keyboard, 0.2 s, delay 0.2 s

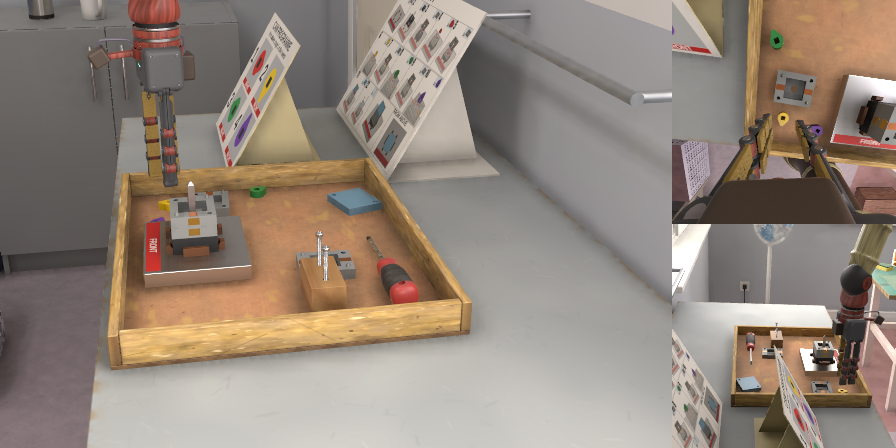R -244 424 1190, 0 100 0, 36 0 -93, 38. Base. Camera 494, 0 40 92, 100 0 0

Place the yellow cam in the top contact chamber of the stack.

> f11
